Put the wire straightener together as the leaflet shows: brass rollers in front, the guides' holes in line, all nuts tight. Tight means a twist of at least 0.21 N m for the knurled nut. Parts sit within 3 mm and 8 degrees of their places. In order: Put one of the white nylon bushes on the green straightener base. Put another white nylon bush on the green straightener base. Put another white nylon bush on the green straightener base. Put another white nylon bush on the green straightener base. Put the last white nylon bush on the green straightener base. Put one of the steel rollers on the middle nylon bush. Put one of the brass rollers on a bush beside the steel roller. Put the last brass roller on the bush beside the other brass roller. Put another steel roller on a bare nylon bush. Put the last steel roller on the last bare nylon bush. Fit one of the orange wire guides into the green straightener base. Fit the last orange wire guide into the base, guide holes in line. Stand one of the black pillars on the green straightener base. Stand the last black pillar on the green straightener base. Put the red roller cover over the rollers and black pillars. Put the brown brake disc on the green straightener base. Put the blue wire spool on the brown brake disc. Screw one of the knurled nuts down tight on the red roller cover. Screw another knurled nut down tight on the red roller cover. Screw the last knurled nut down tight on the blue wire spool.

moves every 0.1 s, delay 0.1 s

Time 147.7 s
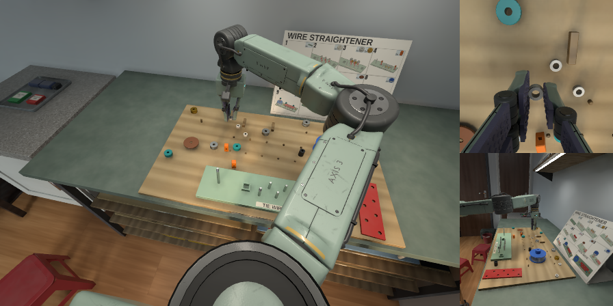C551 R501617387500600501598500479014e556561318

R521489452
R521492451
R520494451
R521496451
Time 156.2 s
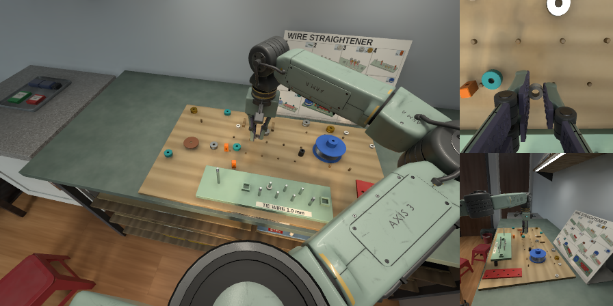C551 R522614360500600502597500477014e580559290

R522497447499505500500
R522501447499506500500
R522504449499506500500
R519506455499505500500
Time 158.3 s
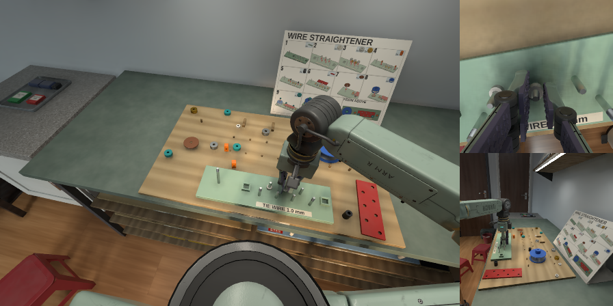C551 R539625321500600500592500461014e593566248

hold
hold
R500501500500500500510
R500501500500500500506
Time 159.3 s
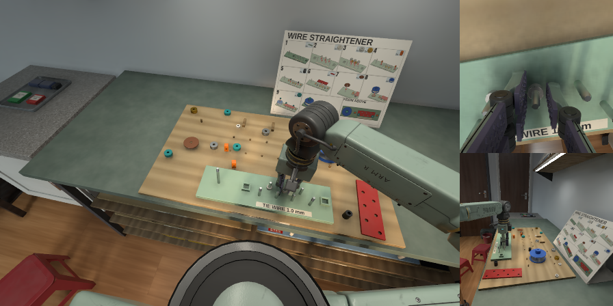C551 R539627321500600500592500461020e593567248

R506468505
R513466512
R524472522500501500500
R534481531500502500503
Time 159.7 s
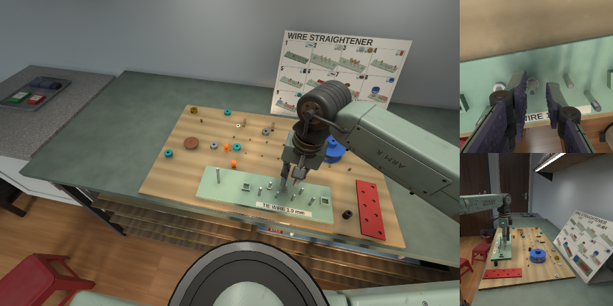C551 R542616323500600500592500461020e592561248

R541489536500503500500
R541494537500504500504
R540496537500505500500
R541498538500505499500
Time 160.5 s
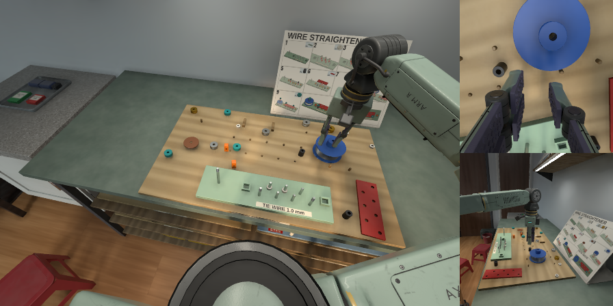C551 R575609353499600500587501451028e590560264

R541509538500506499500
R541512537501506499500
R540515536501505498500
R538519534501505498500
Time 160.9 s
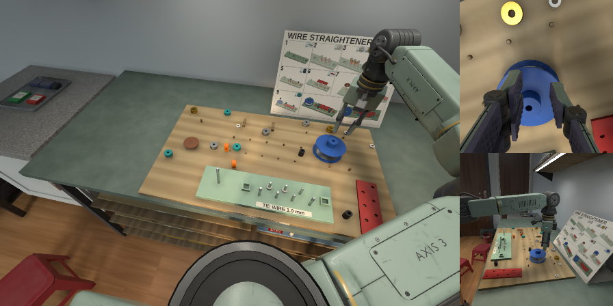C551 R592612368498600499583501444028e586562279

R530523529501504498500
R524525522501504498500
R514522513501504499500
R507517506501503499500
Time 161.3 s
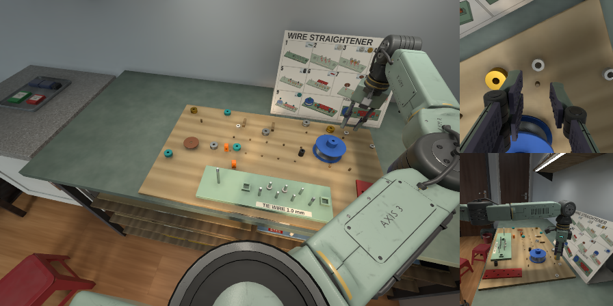C551 R605621380499600499579501439028e579567295

R503510502
R501504501
hold
hold
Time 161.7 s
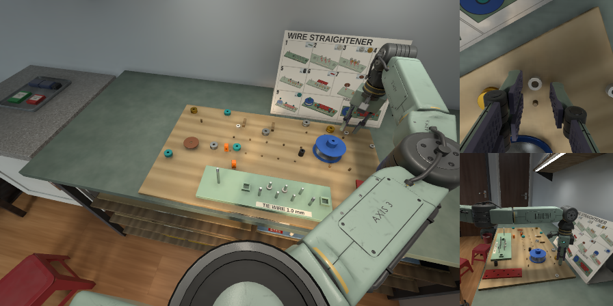C551 R607626382499600500577501437028e578570296

R500505500
R499510501
R499512501
R499510501500500500482
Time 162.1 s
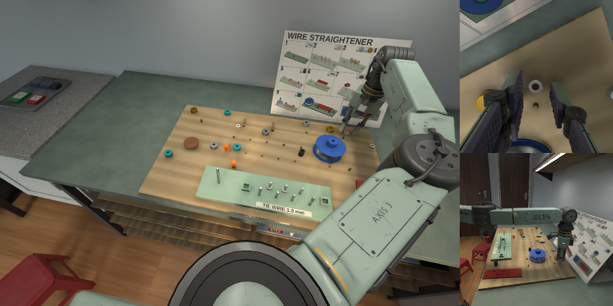C551 R607628382500600500577501437028e578571296

R500506500
hold
hold
R500500500
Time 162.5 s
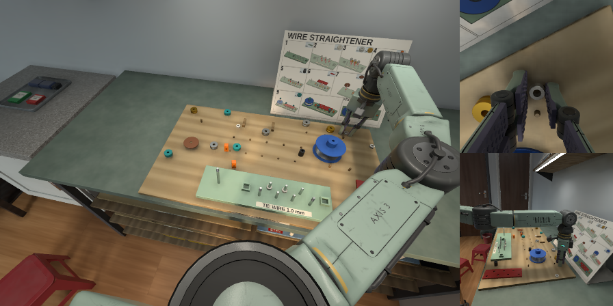C551 R607631382499600500577501437014e578572296

hold
hold
R500490499
R498479497
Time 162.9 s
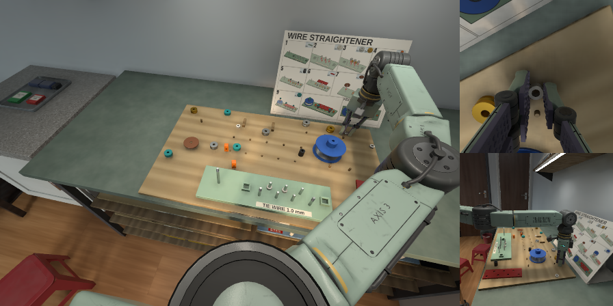C551 R607631382500600500577501437013e578572296

R491469490
R483466481
R475470472499501500500
R469476465
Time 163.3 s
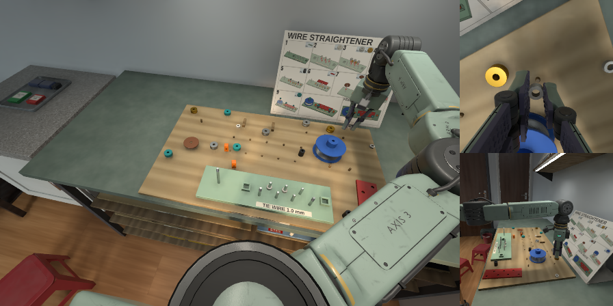C551 R602618376501600501577500436013e581566290

R464482460
R463486459
R462490458
R462493458
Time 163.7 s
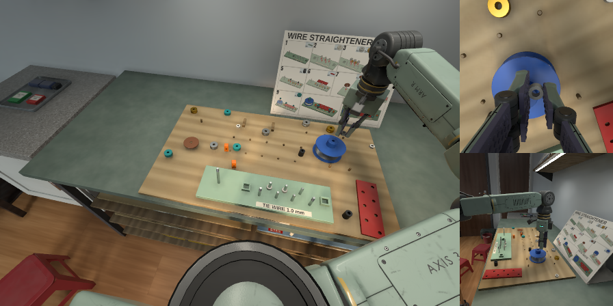C551 R587610360501600501577499436013e588561272

R462495459
R462498458
R462500458
R462503458499501502500
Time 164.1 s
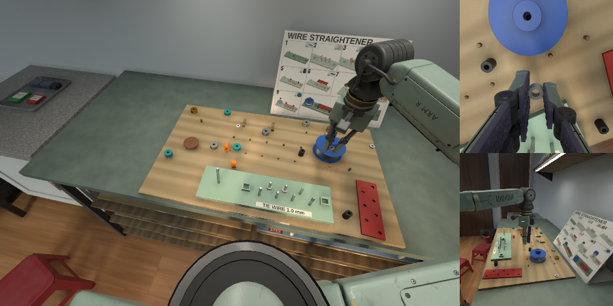C551 R571609342501600501577499436013e591558256

R462506458
R463510459
R468513465
R474516472
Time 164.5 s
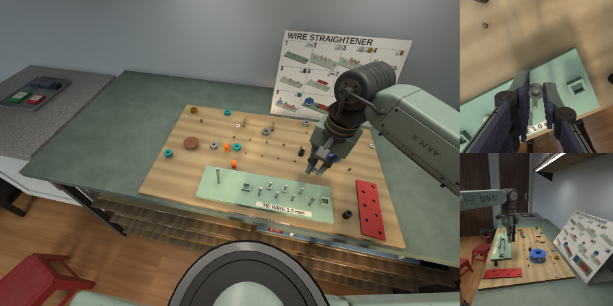C551 R556612325500600500576500435013e592559243

R484517483
R492515491
R497508497
hold
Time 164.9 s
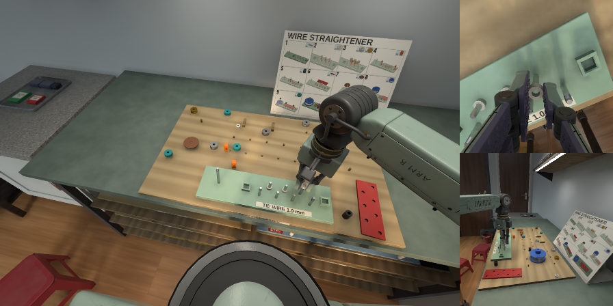C551 R550618318499600500576500435013e592562238

hold
R500502501
R500503500
R500504500
R500505500501500499500
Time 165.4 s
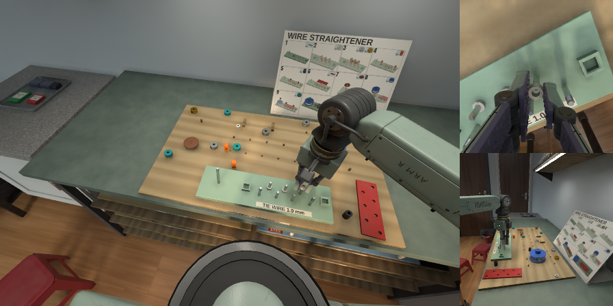C551 R550619318499600500576500435013e592562238

R500507500
R500509500
R500514500
R500517500
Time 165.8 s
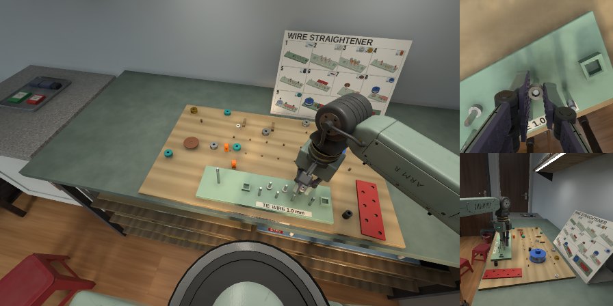C551 R550622318500600500576500435013e592564238

R500514500
R500508500
R500503500
hold
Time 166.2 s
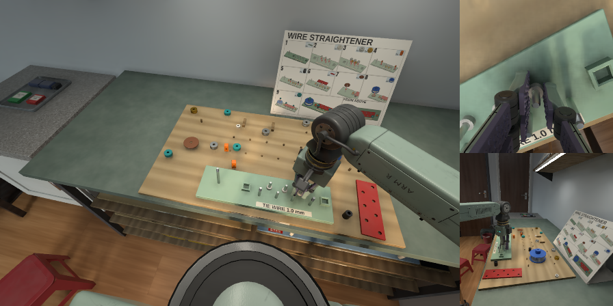C551 R550627318500600500576500435013e592566238

hold
R500501500500501500510
R500501500500501500507
hold
hold
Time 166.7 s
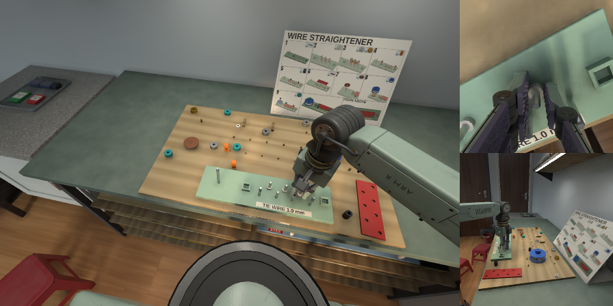C551 R550627318500600501576500435018e592566238

hold
hold
R500491500
R501480501
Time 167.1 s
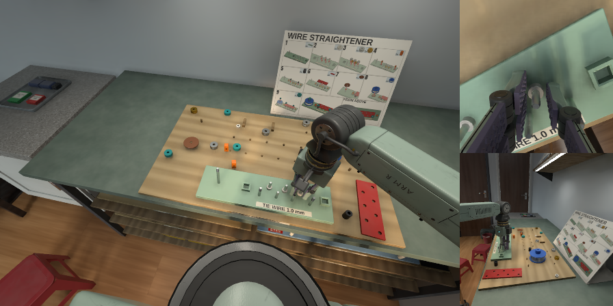C551 R550627318500600500576500435020e592566238

R506470504
R513466508
R526471516499501500500
R537480524499502500503
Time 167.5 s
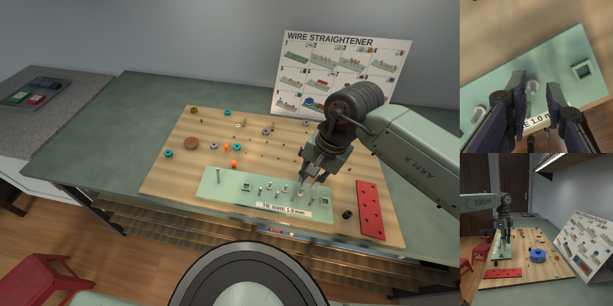C551 R554615321500600501576500435020e592561238

R544488528500504500500
R545493529500505500504
R545496528500505500500
R545498529500505499500
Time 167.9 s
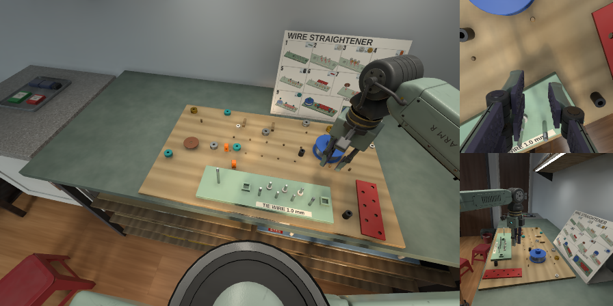C551 R571610332499600500572500430025e592559244

R547500529501506499500
R546502529501506499503
R545504528501507499500
R546506529500507499500
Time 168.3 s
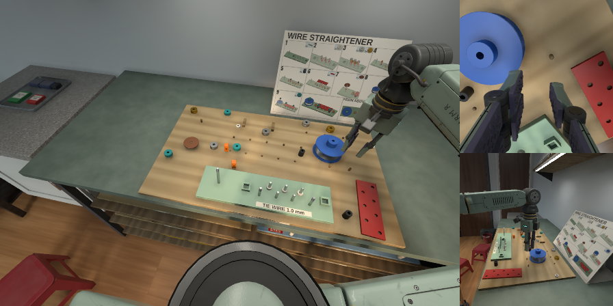C551 R591609344499600500566501424028e592560253

R546509529500507499500
R545512529501506498500
R544515528501506498500
R542519527501506498500
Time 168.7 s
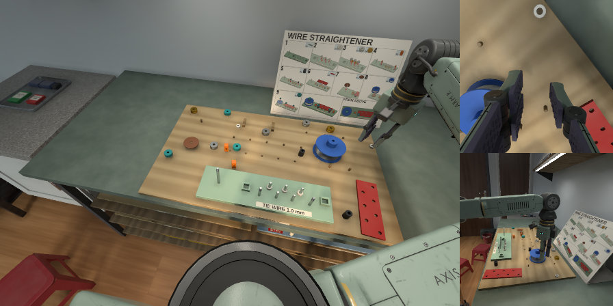C551 R610613356499600500558501418028e590562267

R534523522500506499500
R525525516500505499500
R516523510501504498500
R508517505501503498500
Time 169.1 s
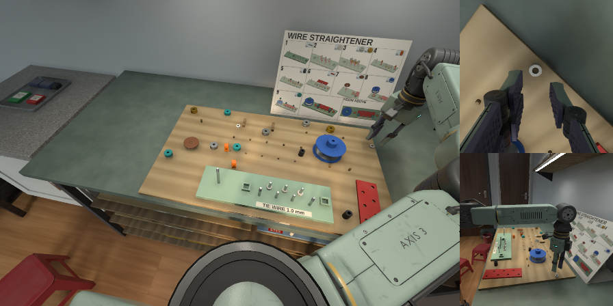C551 R623622364498600499551500414028e585567282

R503509501
R501504500500501499500
hold
hold
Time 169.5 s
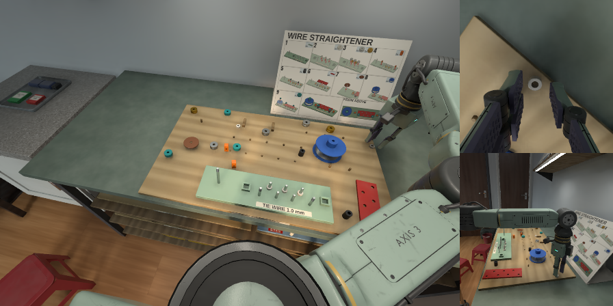C551 R624626365500600500549500413028e585569284

R500505501
R499511501
R499512501
R500510500500500500483
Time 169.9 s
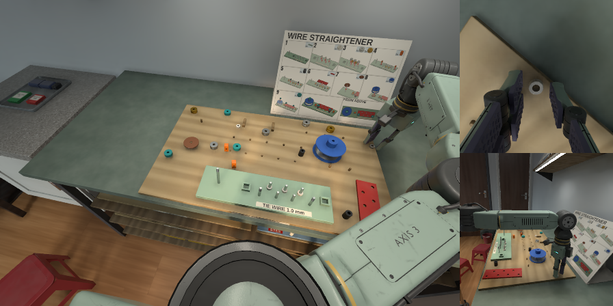C551 R624629365500600500549500413028e585570284

R500506500
hold
hold
R500500500
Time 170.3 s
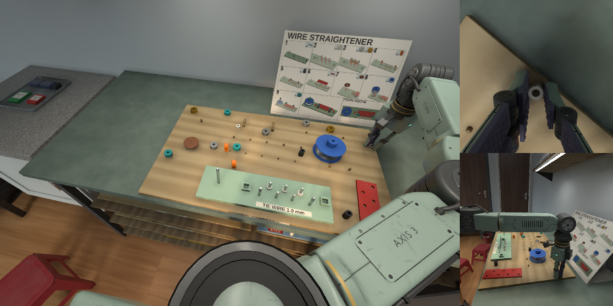C551 R624631365500600500549500413014e585572284

hold
R500500500500500500496
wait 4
R500490499
R497480498
R486474491
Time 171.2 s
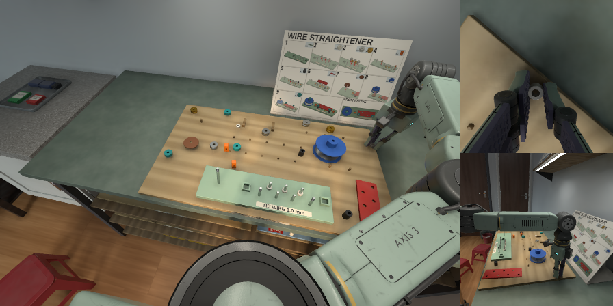C551 R624628365500600500549500413014e585571283

R475475484
R465478477
R459482473
R456487471
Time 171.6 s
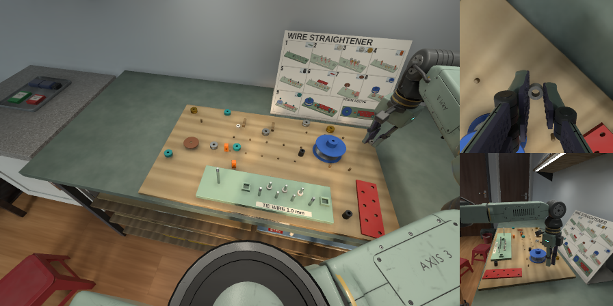C551 R612618358501600501549500413014e589565273

R456490471
R455493471
R454494470
R455496471
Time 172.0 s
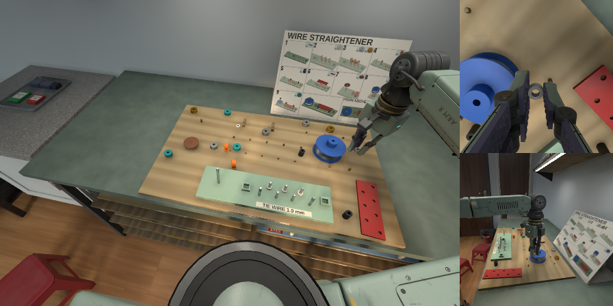C551 R593614346501600501549500413014e591562257

R455497471
R454498471
R455499471
R455500471
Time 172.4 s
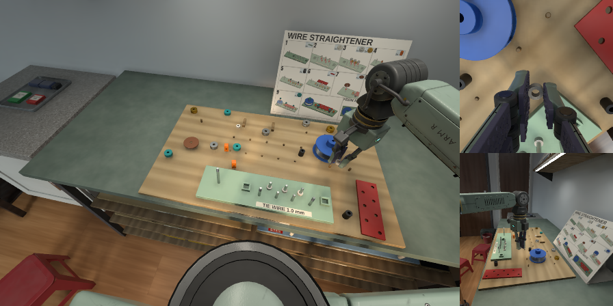C551 R574613333501600501549500413014e592560246

R456502471
R454503470
R456504472
R461506475
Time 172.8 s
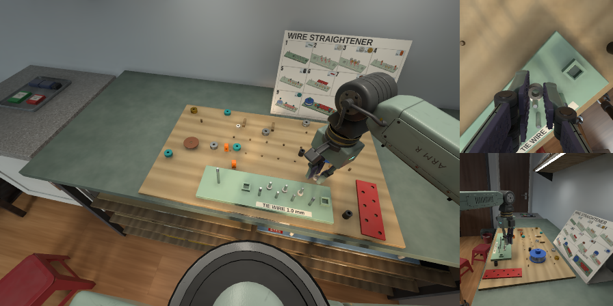C551 R556614321501600501549500413014e591558239

R467508479
R478510486
R487510493
R494506497
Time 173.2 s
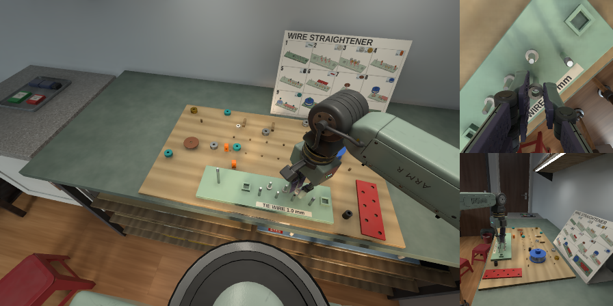C551 R544617313501600500549500413014e591558236

hold
hold
hold
R501502500
R501504500
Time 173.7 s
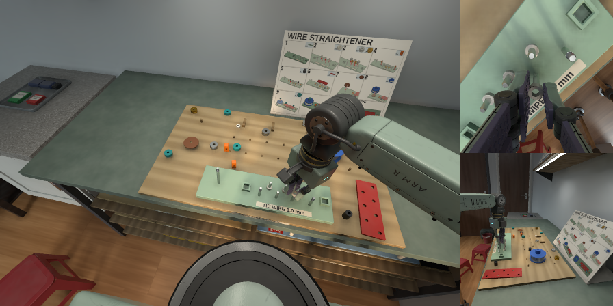C551 R543618313500600500549500413014e591559237

R501505500
R500505500
R500507500
R500509500
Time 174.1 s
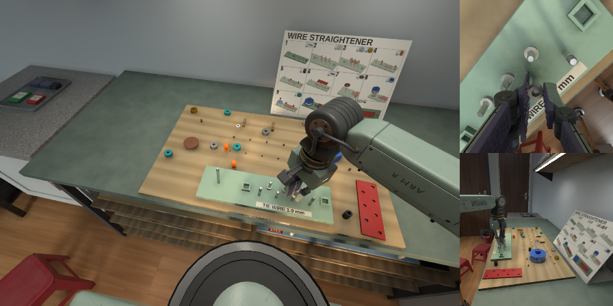C551 R543620313500600500549500413014e591560236

R500513500
R500517500
R500515500
R500508500
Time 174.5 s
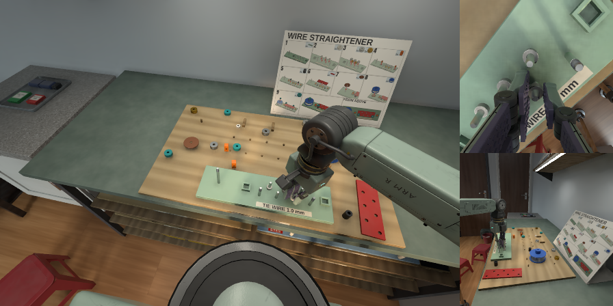C551 R543625313500600500549500413014e592562237

R500503500
hold
hold
R500501500500500500510
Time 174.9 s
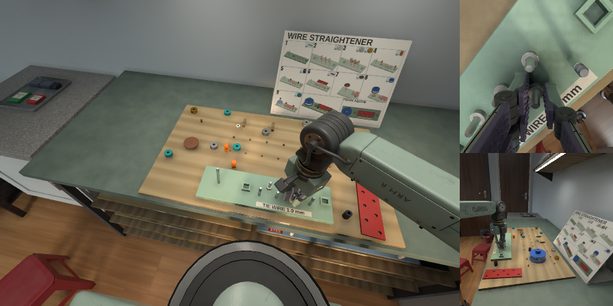C551 R543627313500600500549500413014e592563237

R500501500500500500506
hold
hold
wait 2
R500491500
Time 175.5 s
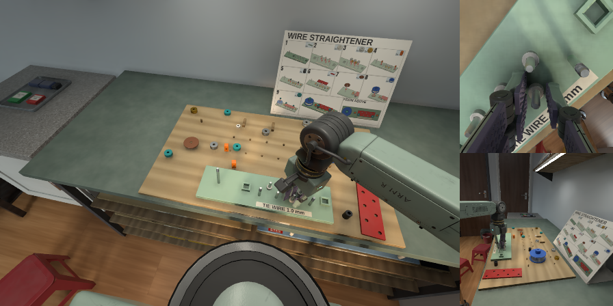C551 R543627313500600500549500413020e592563237

R499480501
R497469506
R494466513
R488472527
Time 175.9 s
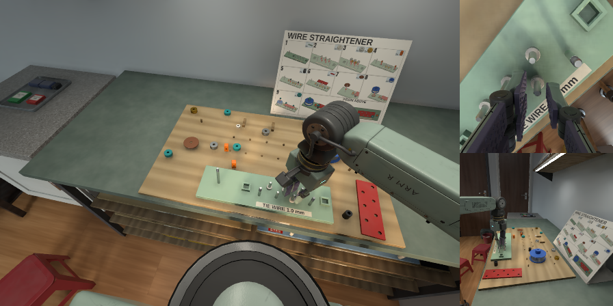C551 R542620314500600500549500413020e591559238

R483481539500500500503
R479488547
R478492548500500500503
R478495547
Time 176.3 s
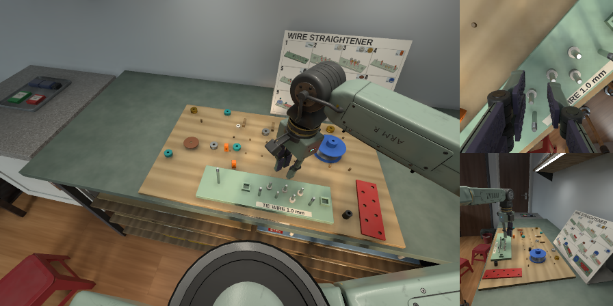C551 R536611329500600500549500413023e590553256

R478498548
R478500548
R478502548
R479504548501500500503
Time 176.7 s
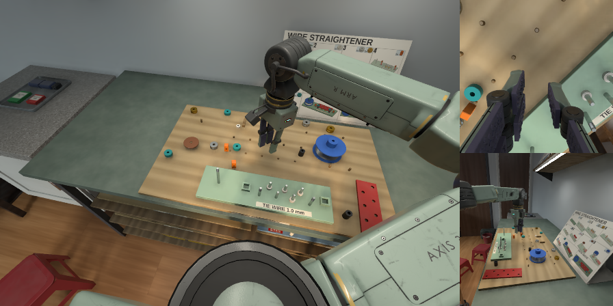C551 R527609349500600499549499413024e583551279

R479506547
R478508549
R479511548
R480515547
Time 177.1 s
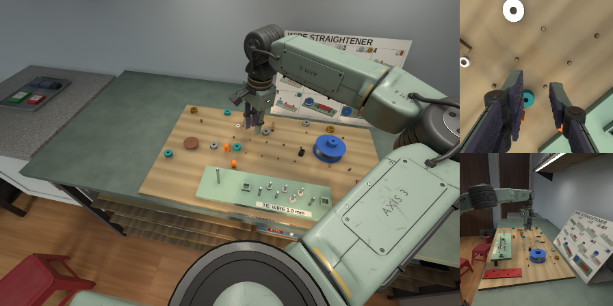C551 R518611369500600499549499413027e573552298

R481519543
R484523535
R488525527
R494522516
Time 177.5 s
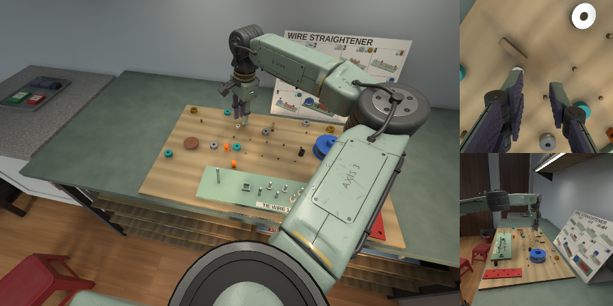C551 R509619387500600499549499413027e561558313

R498516507
R500509502
hold
hold
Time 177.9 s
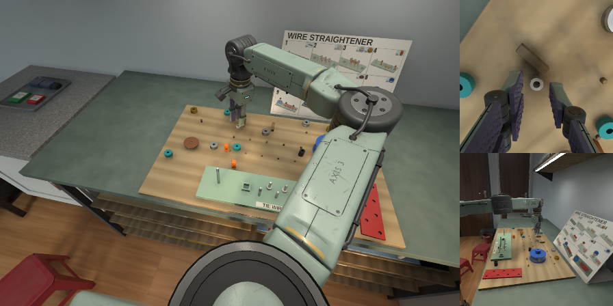C551 R507625391500600500549500413027e558562316

hold
hold
R500506500
R500511500
R500512500
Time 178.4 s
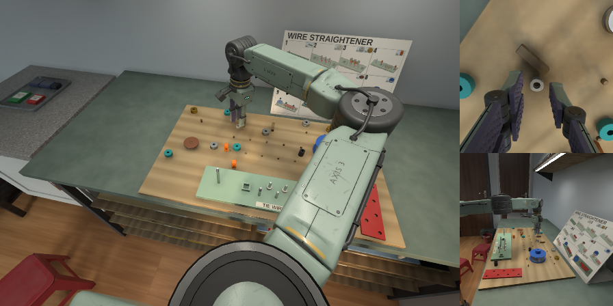C551 R508626391500600500549500413027e558562316

R499510500500500500483
R499506500
R500503500
hold
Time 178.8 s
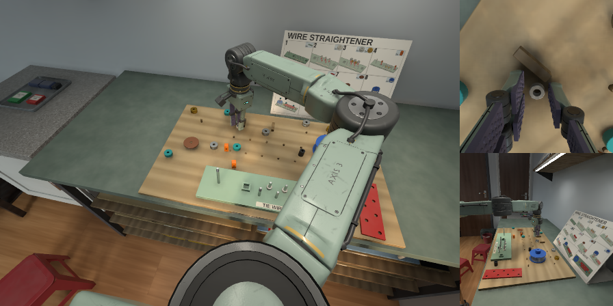C551 R507631391500600500549500413022e558564317

hold
hold
R500491499
R501481497
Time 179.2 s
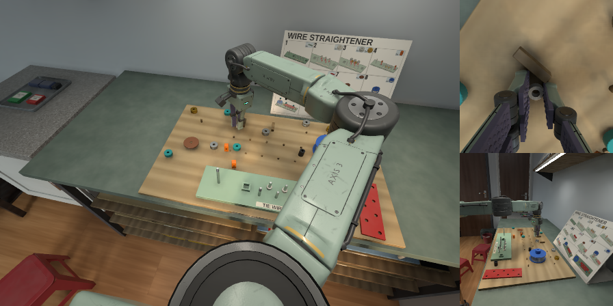C551 R508631391500600500549500413014e558564317

R504473488
R508472476
R512476465
R514482457
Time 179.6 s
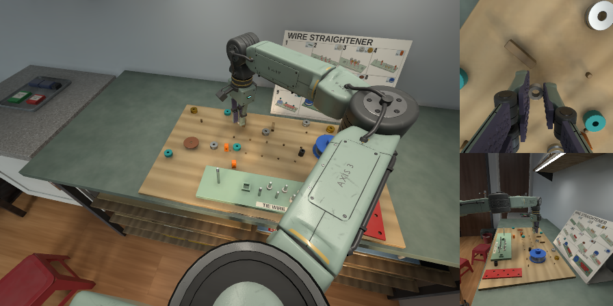C551 R509621386500600501549501413014e562558312

R515487453
R515491453498501501500
R516493451
R516494451
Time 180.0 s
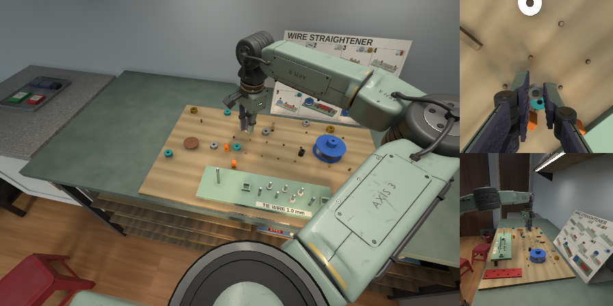C551 R515615367500600501548501413014e574553298

R516496452499501500500
R516498452
R516500451
R516501451
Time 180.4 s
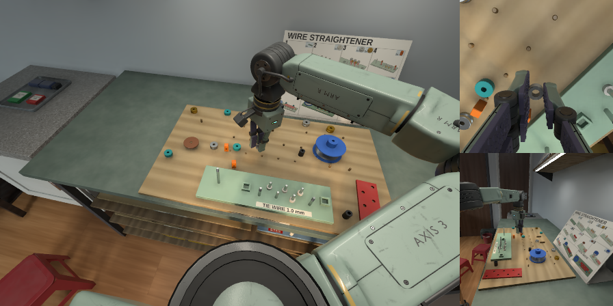C551 R522613347500600501547501412014e583552280

R516503452499501500500
R516505452
R514506458
R511508465
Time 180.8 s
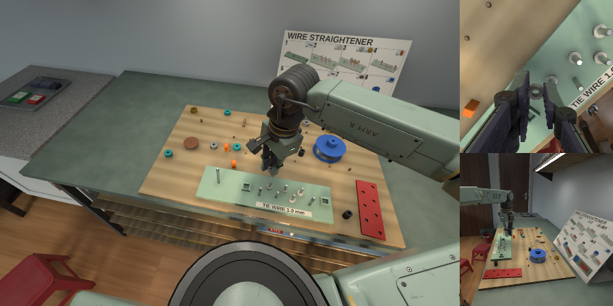C551 R529614326500600501547501412014e589553259

R507510477
R504510488
R501506495
R500502498
